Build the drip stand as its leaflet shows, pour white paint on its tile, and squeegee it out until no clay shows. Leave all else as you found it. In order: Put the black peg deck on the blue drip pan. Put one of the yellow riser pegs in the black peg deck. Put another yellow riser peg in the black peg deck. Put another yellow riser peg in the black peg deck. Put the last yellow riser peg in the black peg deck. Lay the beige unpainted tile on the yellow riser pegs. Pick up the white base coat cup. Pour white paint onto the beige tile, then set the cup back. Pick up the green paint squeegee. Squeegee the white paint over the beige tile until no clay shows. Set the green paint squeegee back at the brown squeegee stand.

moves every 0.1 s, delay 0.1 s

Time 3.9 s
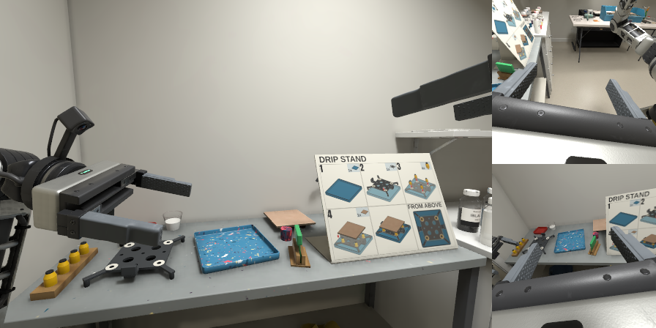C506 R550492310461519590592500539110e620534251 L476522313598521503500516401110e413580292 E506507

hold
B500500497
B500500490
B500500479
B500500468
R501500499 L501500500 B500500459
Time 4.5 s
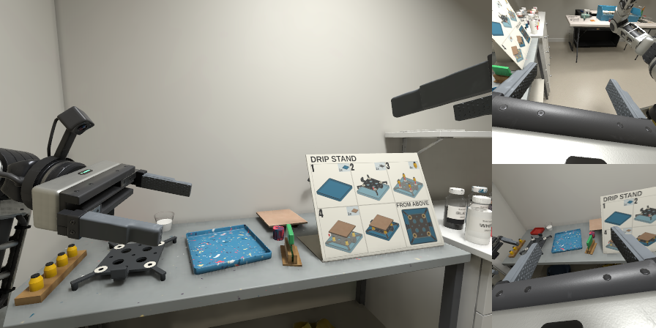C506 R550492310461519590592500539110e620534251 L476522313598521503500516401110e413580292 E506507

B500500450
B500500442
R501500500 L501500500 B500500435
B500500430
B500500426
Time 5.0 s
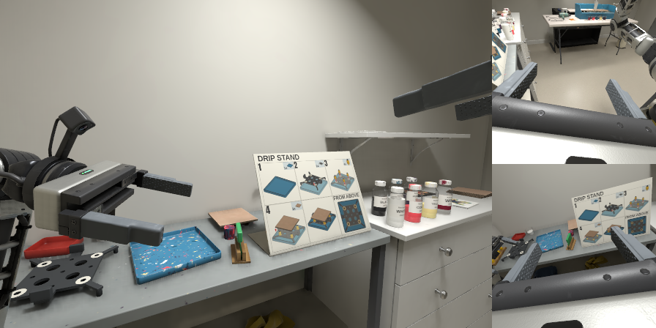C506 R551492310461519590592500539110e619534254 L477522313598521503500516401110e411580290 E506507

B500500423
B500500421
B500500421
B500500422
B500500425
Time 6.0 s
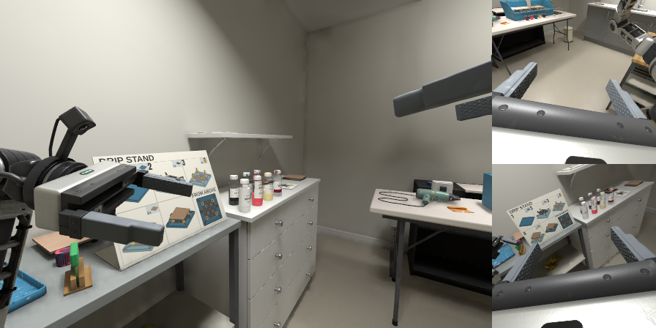C506 R551492310461519590592500539110e620534250 L477522313598521503500516401110e413580292 E506507

R499500500 L499500500 B500500467
B500500478
R499500501 B500500489
R499500501 L499500500
L499500500
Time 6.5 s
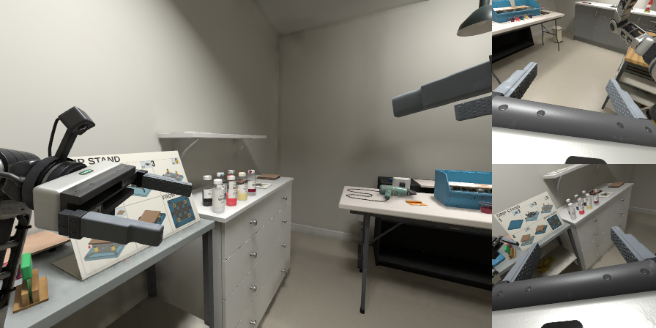C506 R550492310461519590592500539110e620534251 L476522313598521503500516401110e413580292 E506507

hold
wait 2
R500497500 L500497500
R500493500e500493500 L500493500e500493500
R500488500e501487499 L500488500e500487499
R500483500e501482499 L500483500e500483499
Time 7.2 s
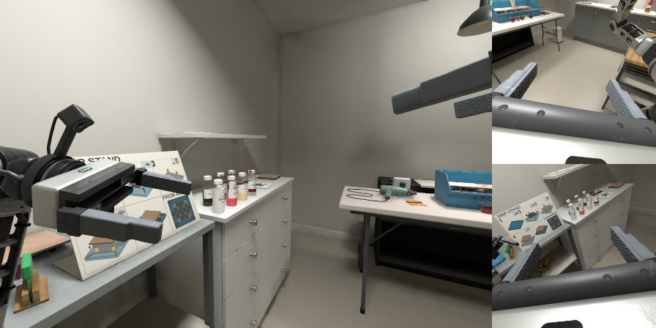C507 R550492310461519590592500539110e620533251 L476522313598521503500516401110e413578292 E506507

R500479500e500479500 L500479500e500479501
R500475500e498477503 L500475500e500475503
R500476500e498478503 L500475500e500476502
R500479500e500479501 L500479500e500479500
R500479500e500479500 L500479500e500479500
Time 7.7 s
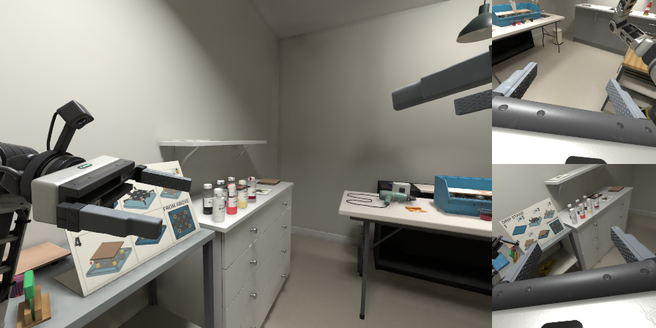C506 R550490310461519590592500539110e620532252 L476520314598521503500516401110e413577293 E506507

R500478500e500479500 L500479500e500479500
R500480500e500480499 L500480500e500480500
R500482500e501481499 L500482500e500482499
R500481500e500480500 L500481500e500481499
R500479500e500479500 L500479500e500479500
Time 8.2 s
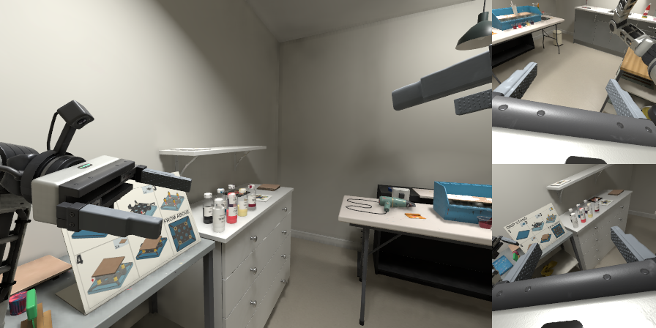C506 R550490310461519590592500539110e620533252 L476521314598521503500516401110e413578293 E506507

R500478500e500479500 L500478500e500478501
R500480500e500480500 L500480500e500480500
R500480500e500480500 L500480500e500480500
R500480500e500480500 L500480500e500480500
R500480500e500480500 L500480500e500480500
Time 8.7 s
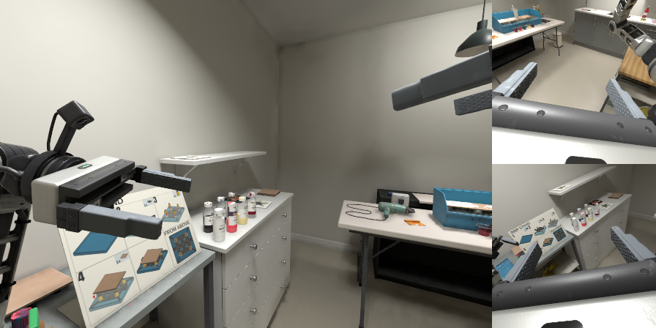C506 R550490310461519590592500539110e620532252 L476520314598521503500516401110e413577293 E506507

R500481500e500481500 L500481500e500481499
R500480500e500480500 L500480500e500480499
R500478500e500478500 L500478500e500478500
R500478500e500478499 L500478500e500478500
R500480500e501480499 L500480500e500480500
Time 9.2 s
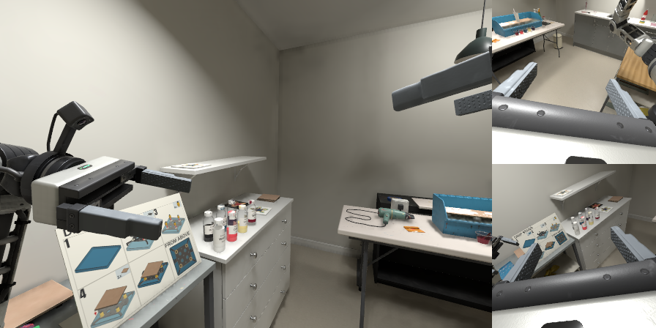C506 R550490310461519590592500539110e620533252 L476521314598521503500516401110e413578293 E506507

R500484500e501482498 L500484500e500483498
R500488500e502486497 L500488500e500487497
R500493500e502491498 L500493500e500492498
L500497500
hold
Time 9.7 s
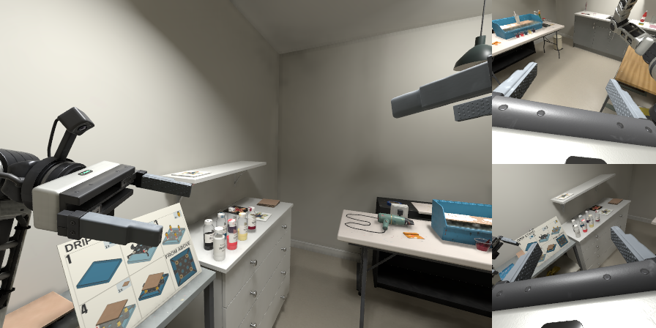C506 R550493310461519590592500539110e620534251 L476523313598521503500516401110e413580292 E506507

hold
hold
hold
B502500502
B510500510
B524500521
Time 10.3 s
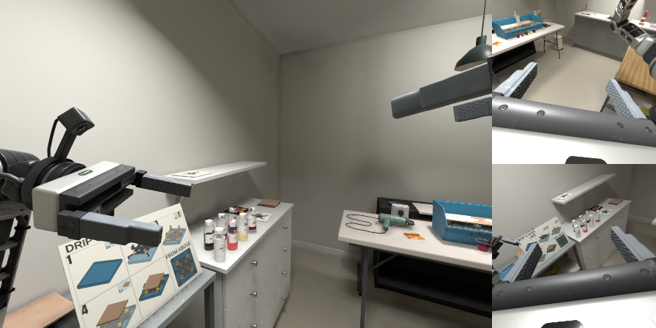C506 R550492310461519590592500539110e620534250 L476522314598521503500516401110e413580292 E506507

B538501533
B549502544
R499500503 L499501502 B556503551
B560503554
R499500501 B560503555
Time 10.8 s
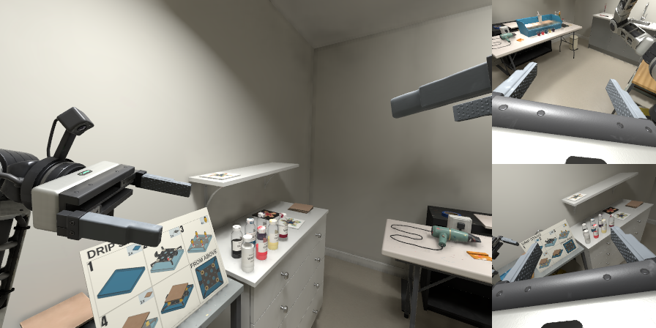C506 R550492310461519590592500539110e620534251 L476522313598521503500516401110e413580292 E506507

B558503553
B551502547
B542502538
B530501528
B517500516
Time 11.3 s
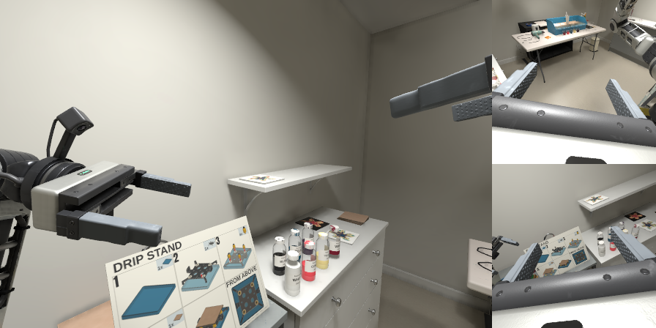C507 R550492311461520590592500539110e620534250 L476523313598521503500515401110e413580291 E506507

R501499496 L501499498 B505500507
B499500510
B498500523
R498500502 L499500500 B500500539
L498500501 B501500551
